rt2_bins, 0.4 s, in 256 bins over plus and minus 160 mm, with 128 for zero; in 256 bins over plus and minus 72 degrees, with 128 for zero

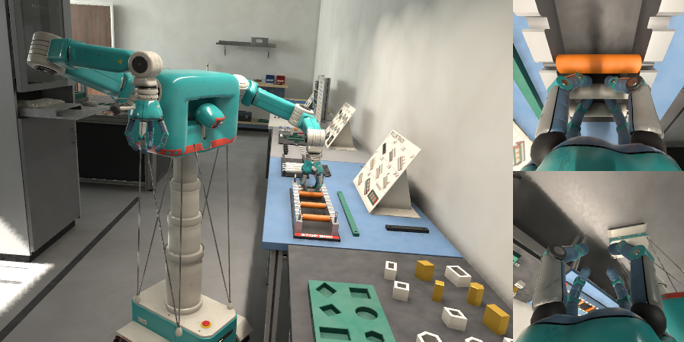R 303 -481 303, 1 -1 -100, -57 82 -1, 42, tips 0 -28 123, 28 0 123, 0 27 123, -28 0 123. L 474 212 48, 0 0 -100, -25 -97 0, 29, tips 0 21 123, 21 0 122, 0 -22 123, -22 0 123. Base. Camera 1125 -1227 559, -51 81 -27, 83 55 6

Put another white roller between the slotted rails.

0 128 128 128 128 128 128 170 128 128 128 128 128 128 128 128 128 128 128 128 128 128 128 128 128 128 199 128 133 129 133 127 130 128 121 131 123 127 130 128 128 128
